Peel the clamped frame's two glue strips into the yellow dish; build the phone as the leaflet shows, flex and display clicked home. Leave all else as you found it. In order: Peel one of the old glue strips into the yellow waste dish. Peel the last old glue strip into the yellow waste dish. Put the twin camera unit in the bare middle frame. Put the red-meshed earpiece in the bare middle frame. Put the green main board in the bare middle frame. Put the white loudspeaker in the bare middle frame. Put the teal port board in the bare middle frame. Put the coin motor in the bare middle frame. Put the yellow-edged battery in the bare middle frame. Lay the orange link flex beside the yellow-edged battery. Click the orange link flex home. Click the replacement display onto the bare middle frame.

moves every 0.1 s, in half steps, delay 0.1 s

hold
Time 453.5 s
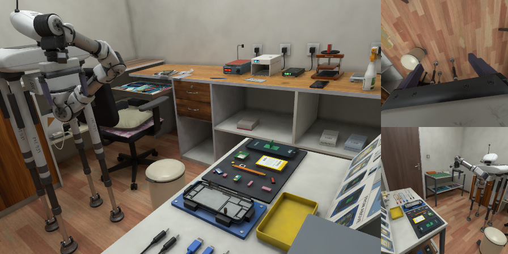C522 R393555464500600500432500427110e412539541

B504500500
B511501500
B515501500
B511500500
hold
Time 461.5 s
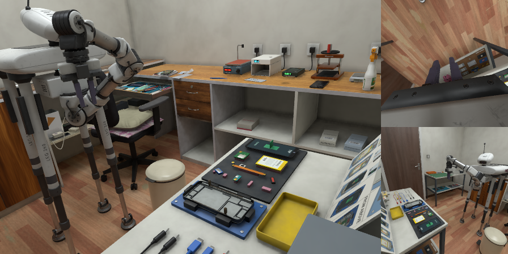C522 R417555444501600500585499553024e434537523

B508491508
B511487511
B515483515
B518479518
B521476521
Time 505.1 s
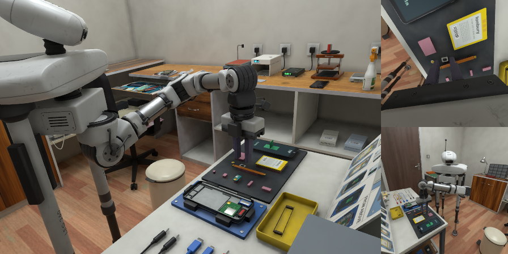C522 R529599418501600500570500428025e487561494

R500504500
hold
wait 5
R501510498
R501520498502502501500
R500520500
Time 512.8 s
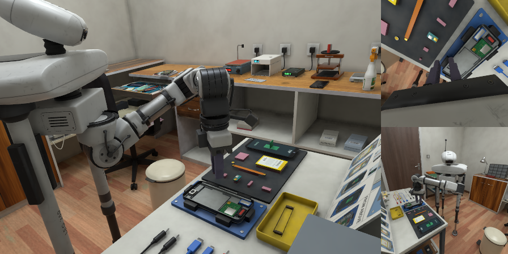C522 R511593394500600500523500403021e493554479

R547500523501428498500e489490510
R543502521501434498500e500510507
R536510517500444500500
R525520512500462500500
R513526505500480500500
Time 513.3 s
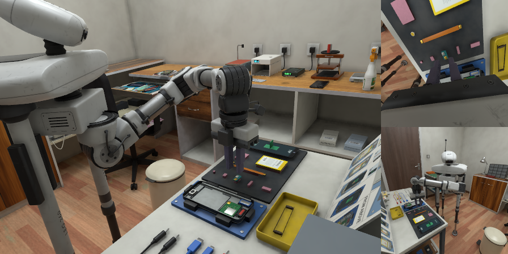C522 R522595400500600500573501432021e491553482

R504524500
R500516500
hold
hold
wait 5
R500508500501498498500
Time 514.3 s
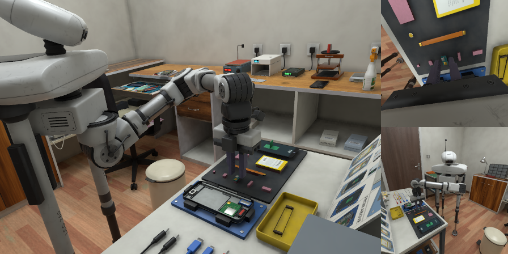C522 R522599400500600500577500436021e491554483

R500514500501496498500
R501512498
R501508498
hold
hold
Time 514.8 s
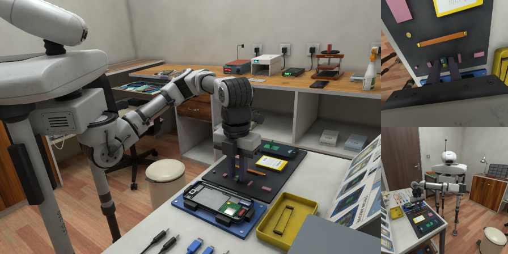C522 R522602400500600501578500437021e492554483

R500500500500500500489
hold
hold
hold
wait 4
R497484501
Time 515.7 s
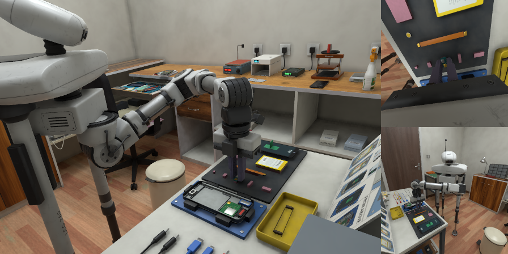C522 R522602400500600501578500437012e492555483

R494468499501500503500
R475460492505500508500
R452466483509500512500
R428478476515500518500
R414490473517500522500
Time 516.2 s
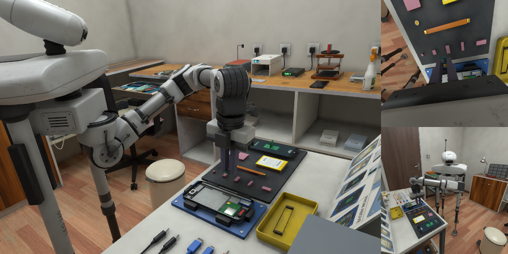C522 R515594397494600505578508438012e491550479

R416500474519500523500
R428508476517500519500e530516457
R452516483511498513500e530530473
R475524492505498508500
R489520498
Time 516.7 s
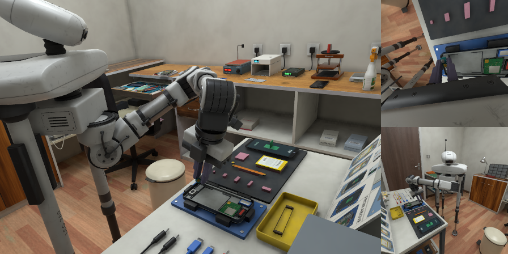C522 R497596391478596519575529440012e497550469

R498512499
hold
hold
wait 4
R500502500
hold
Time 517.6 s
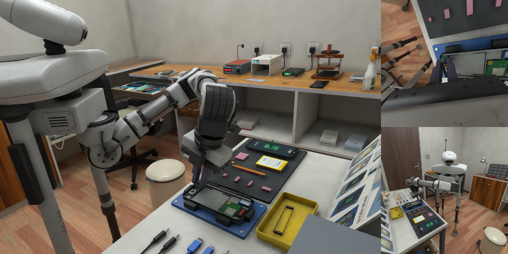C522 R497598391478596519575529441012e498552469

R500500500
hold
R500500500
R500504500
R500508500500502500500
R501510498
R501508498
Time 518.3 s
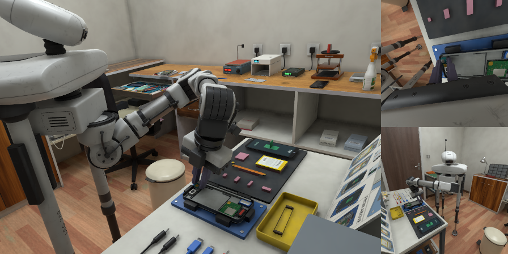C522 R497599391478596519575529440012e498552469

hold
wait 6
R500500500500500500505
hold
hold
hold
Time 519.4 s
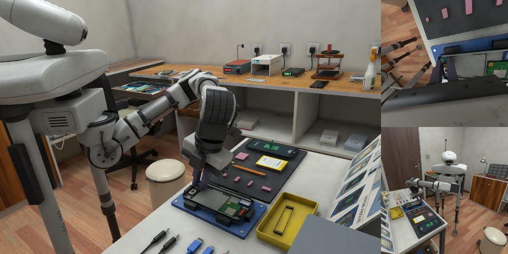C522 R497600391478596519575529440013e498553468

hold
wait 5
R502484504
R508470510498502499500
R526468531493508496500
R545478554489512491500
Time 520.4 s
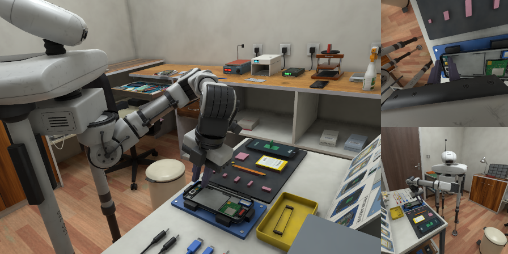C522 R498596392478596519574529439017e497552469

R558490571485514486500
R564496577485516486500
R567498579485518486500e458516575
R565502578486518485500e448504572
R560506575488516486500e455516564
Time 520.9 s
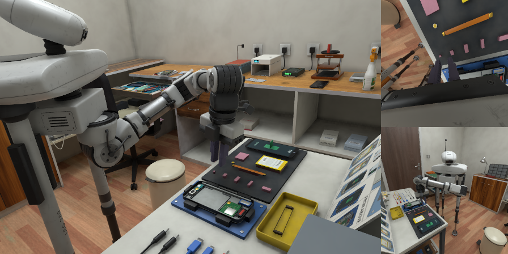C522 R514593412492599507566510426017e487558491

R553512564489516487500e470532552
R535524539493510491500e474514536
R515530518498504496500e477492519
R506524506e486490508
R502514501
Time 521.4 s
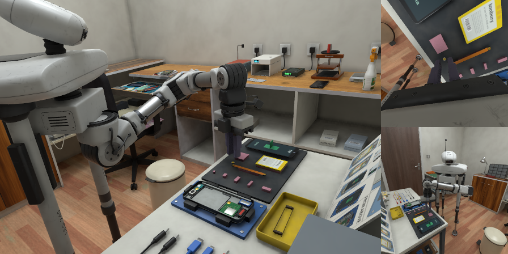C522 R524598424500600500559500420017e481561500

R500506500
hold
hold
hold
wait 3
R500510500
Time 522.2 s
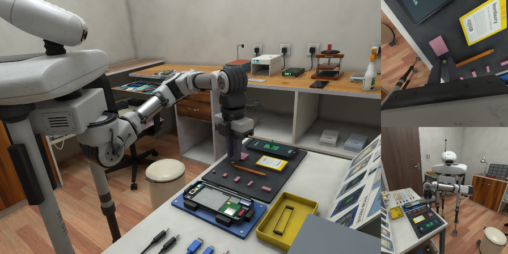C522 R524600424500600500559500420017e480560500

R498520499
R498520499
R500512500
hold
hold
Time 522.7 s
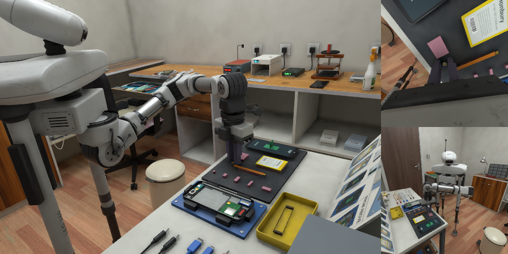C522 R524603424500600500559500420017e481562500

R500500500500500500491
hold
hold
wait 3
R498480499
R496462495
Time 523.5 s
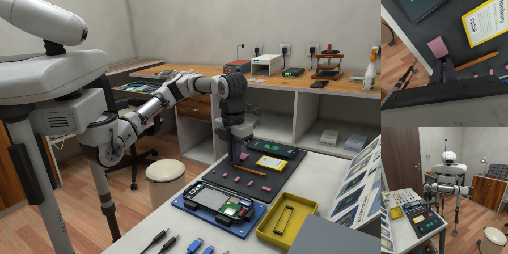C522 R524604424500600500559500420009e481562500

R483452478502496501500
R467456457504492505500
R449472437508488507500
R439490427508486510500
R435498422508486510500
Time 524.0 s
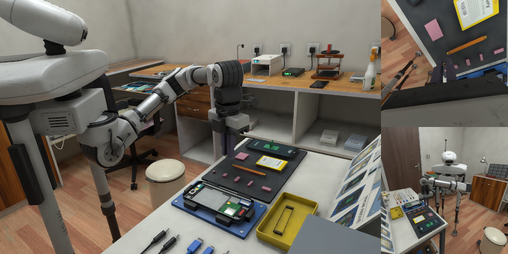C522 R517593416497600503564504423009e483554494

R434498419507486509500e540488436
R434498419507484509500e542492432
R435500422508484510500e544500426
R437502426509486508500e542504425
R444508434508488507500e532500430
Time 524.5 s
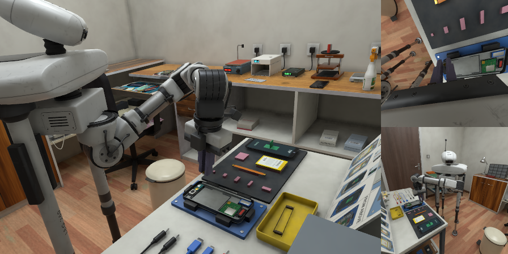C522 R498593392488599511574516434009e495550472

R462516454504492505500
R481522477502496504500
R493520491
R498514496
hold
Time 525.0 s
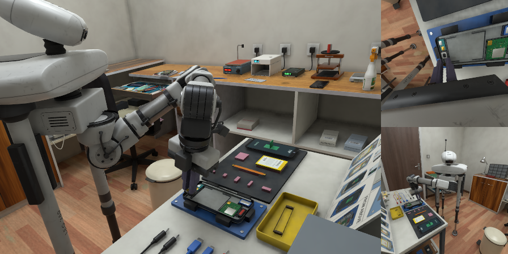C522 R491597384484598514576521439009e498550465

hold
hold
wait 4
R500504500
R500506500
R500506500
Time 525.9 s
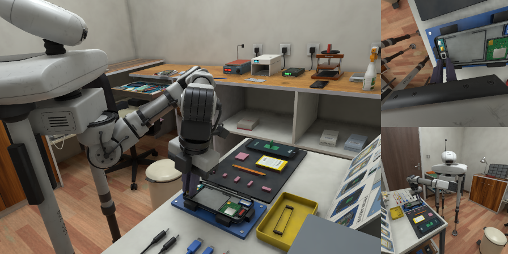C522 R491598383484598513576521439009e498550465

R501506498
hold
hold
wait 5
R499498502
R499496502
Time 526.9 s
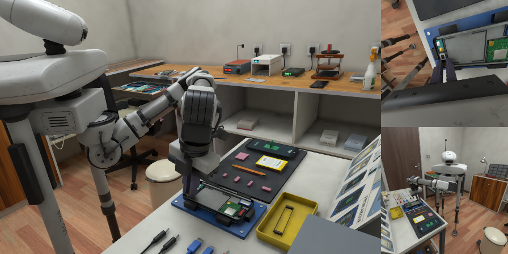C522 R491599383484598513576521439009e498551465

R499498502
R500502500
R500504500
hold
hold
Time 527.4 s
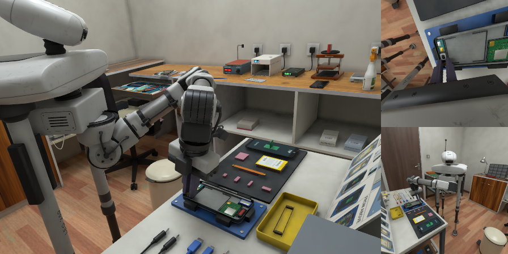C522 R491599384484598513576521439009e498551465

hold
hold
hold
hold
R500500500500500500505
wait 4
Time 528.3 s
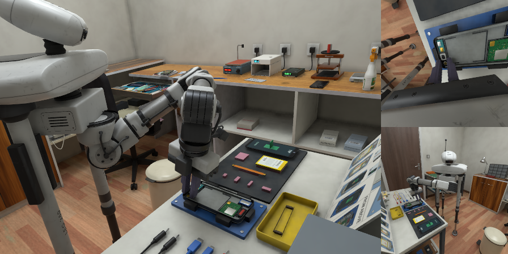C522 R491599384484598513576521439014e498551465

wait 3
R505484503
R514468508499500497540
R541470522496500495540
R568482538496500495540
R587492549494498494540
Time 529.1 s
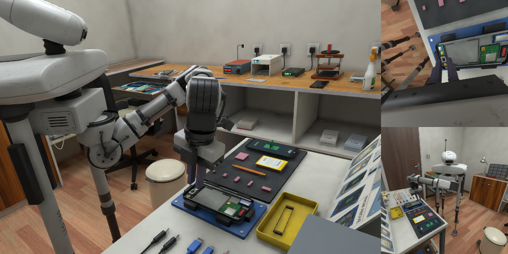C522 R497594387486598512577518439014e497550467

R591496551495498492540
R592500552496500491540
R594500553496500491540
R594500553495500492528
R594500553495498492500e492514525
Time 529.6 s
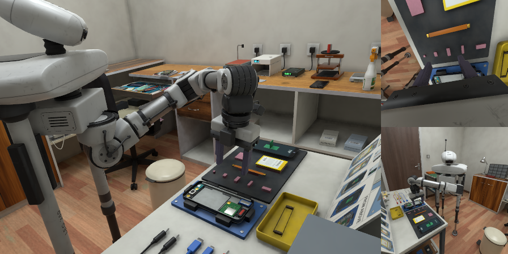C522 R521593401492599507578511439071e495555478

R594500553493498491500e492510521
R592500552493500491500
R589504550495500492500
R579510544495500492500
R554518530497500494500
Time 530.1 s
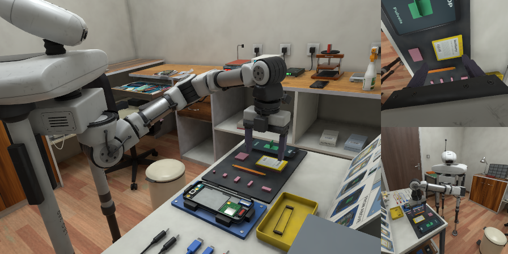C522 R546594415498600501579503439082e494559482

R529526515
R511522504
R502514501
hold
hold
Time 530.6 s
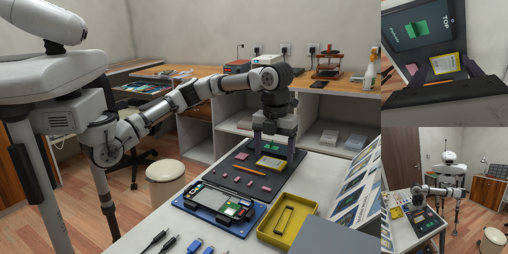C522 R551599418500600500579500439082e495563484

hold
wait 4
R499508497
R499514497500502500500
R499514497
R500510500500502500500
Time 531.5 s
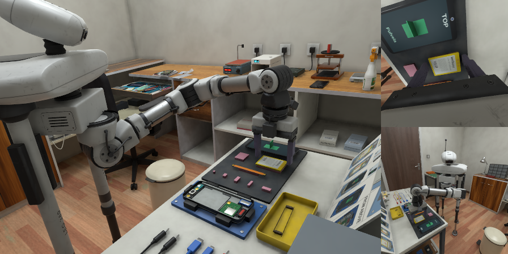C522 R551600418500600500579500438082e495564484

R500504500
hold
R500500500500500500490
R500500500
hold
hold
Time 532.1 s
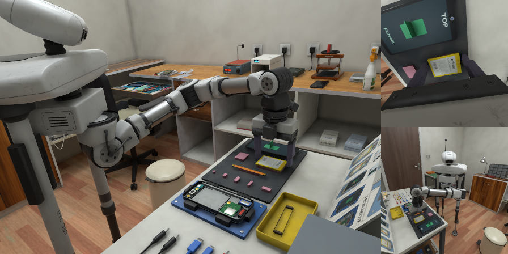C522 R551601418500600500578500438075e495564484

hold
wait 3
R497480498
R491462492
R469458475
R442470457
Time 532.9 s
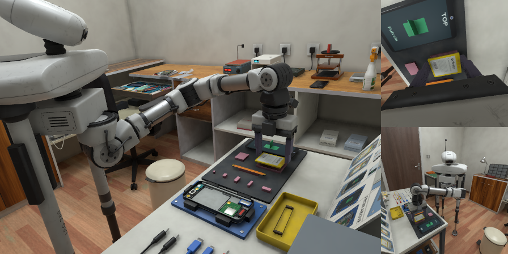C522 R550597417500600500578500438073e495562483

R424482444
R417494437
R414498433501500503500
R412498432
R413498435
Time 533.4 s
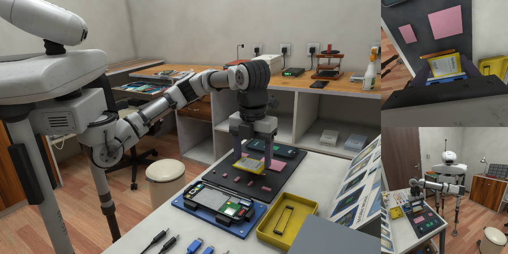C522 R531593402500600501578500438073e494557480

R413500435
R417504437
R427508443501500503500
R451518462
R473526479
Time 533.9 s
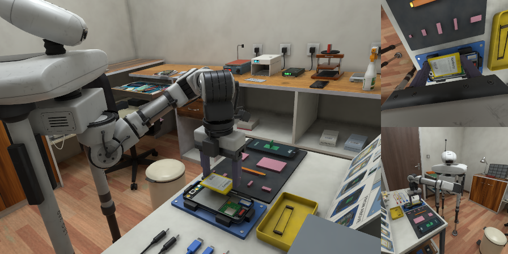C522 R509594385499600501578501438073e497552471

R490522494
R497512498
R500506500
hold
R502500501
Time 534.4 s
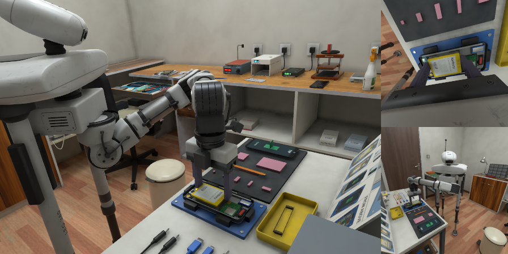C522 R505598382499600501578502438073e498554470

hold
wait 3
R500502500
R500504500
R500506500
R500506500
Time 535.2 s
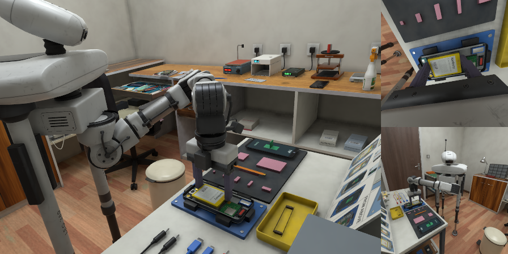C522 R505599382499600501578502438073e498554470

R500504500
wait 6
R500500500500500500505
hold
hold
hold
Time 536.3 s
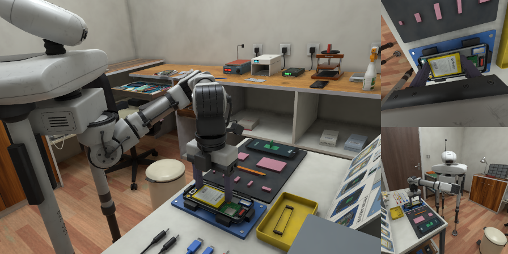C522 R505600382499600501578502438076e498554470

hold
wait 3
R502482501500496500500
R506466506500490500460
R516468516501472498460
R528480528501454498460e488494521
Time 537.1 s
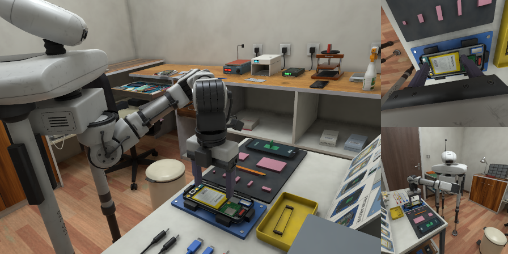C522 R506596383499600501580502440078e497552470

R537490536501440498500e493510528
R541496541500432500460
R542500543500430500466
R542500543499428497500e483500529
R543500542499428497500e491514527
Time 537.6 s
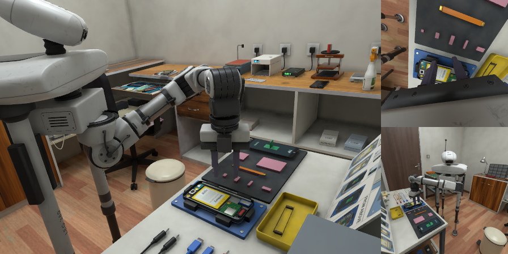C522 R515593393499600501600501491030e493551477

R543500542501430498500e489504523
R542500543501430498500
R540500542501430498500
R538504538500434500500e494512518
R535508532498442499500e502524517
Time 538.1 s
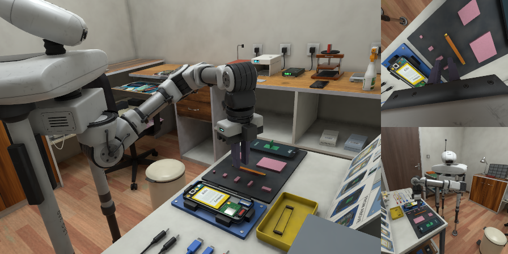C522 R526593404500600501584499554017e489550483

R524522523500460500500e501518514
R511528513501478498500
R504524505
R502514501
hold
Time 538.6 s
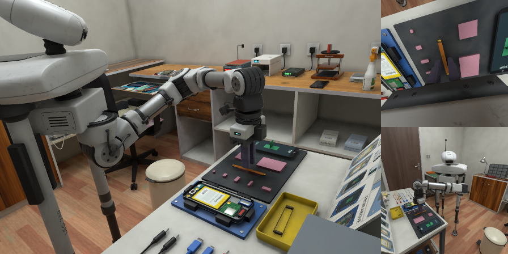C522 R532598409500600501562499578017e489555487

R500502500
hold
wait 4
R500508500
R500514500
R500514500
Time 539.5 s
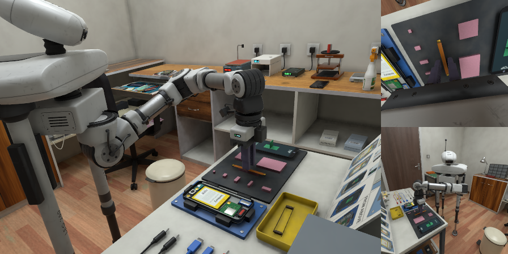C522 R532600409501600501563499578017e489555487

R500508500
hold
hold
R500500500500500500491
hold
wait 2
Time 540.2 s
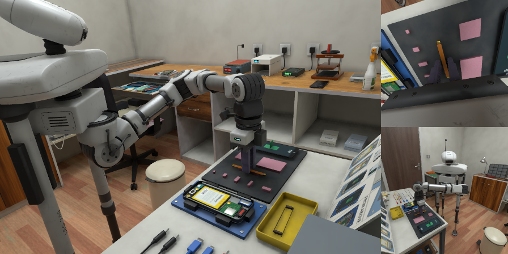C522 R532602409500600501563499578017e489556487

hold
hold
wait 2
R499484497
R496466495
R479460481
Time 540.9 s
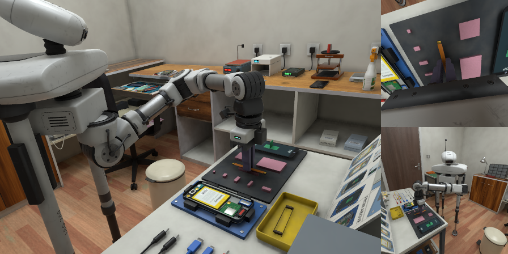C522 R532599409501600501563499578008e489556487

R461464461
R445476444
R435492436e519498467
R431498432e531514460
R432500430e528506456
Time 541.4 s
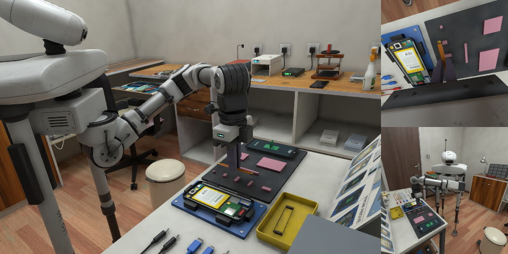C522 R519593396501600501563499578008e491551481

R435502436
R444508446e522502459
R464520463e527526470
R482526480499500502500e521530484
R494520494
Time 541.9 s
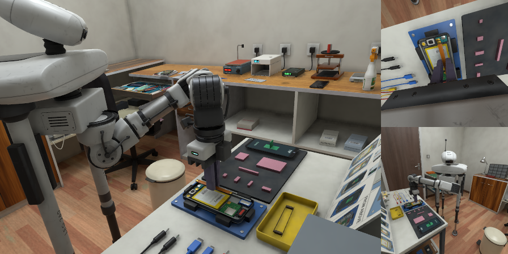C522 R505596382501600501563499578008e498553470

R498512499
hold
hold
R500500500
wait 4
R500504500
R500506500
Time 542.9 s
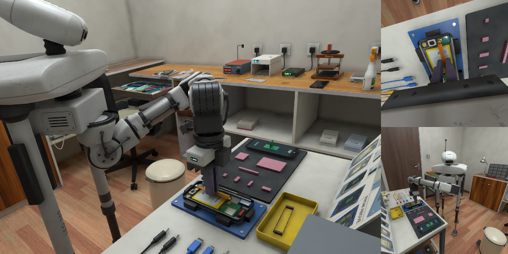C522 R505598382500600500563499578008e499555470

R500508500
R500506500
R500504500
hold
hold
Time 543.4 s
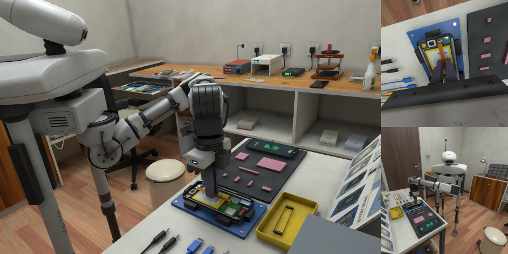C522 R505600382500600500563499578008e499556470

hold
hold
hold
hold
R500500500500500500505
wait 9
R500494500
R500488500500500500487
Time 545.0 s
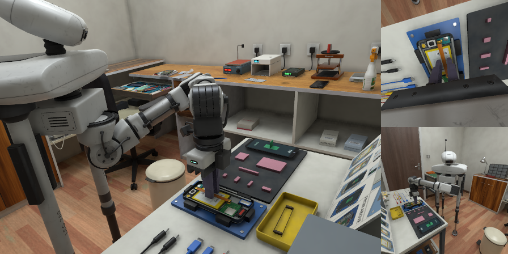C522 R505600382500600500563500578013e499556470

R500490500
hold
hold
hold
hold
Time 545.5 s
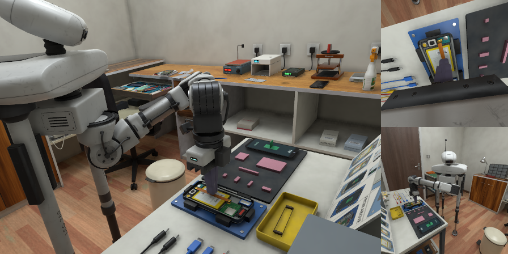C522 R505598382500600500563499578000e499555470

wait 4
R500504500
R500510500
R500512500
R500512500
R502514501
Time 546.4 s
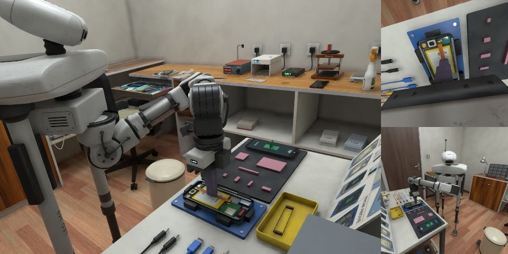C522 R505600382500600500563500578000e499556470

R502516501
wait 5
R502496501
R504476505500496500516
R518456520500484500500
R536450542500468500500
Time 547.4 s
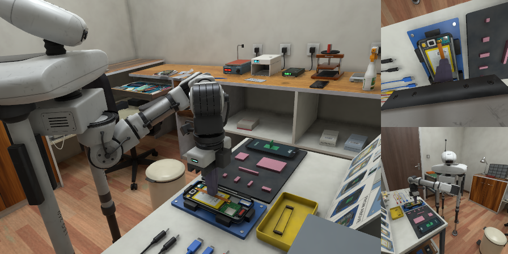C522 R505598382500600500562500579000e499555470

R554468562500452500500
R566488574500444500500
R570498578500440500500
R572500579501438498500
R571500581501438498500e473498538
